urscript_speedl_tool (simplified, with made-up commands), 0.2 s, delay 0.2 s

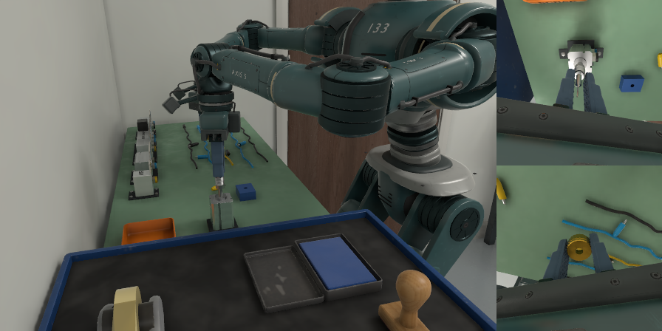R -118 326 1054, -1 100 1, -73 -1 68, 31. L -68 291 719, -1 100 -4, 3 4 100, 14. Base. Camera 424, -1 37 93, 100 3 0

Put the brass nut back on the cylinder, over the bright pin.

right: speedl(in_tool([0.118, -0.160, -0.069, -0.01, -0.01, 0.32]), a=5)
right: rq_move(255)
left: speedl(in_tool([-0.001, -0.014, -0.124, 0.03, -0.02, 0.00]), a=5)
left: rq_move(181)
set_base([0.000, 0.000, 0.00])
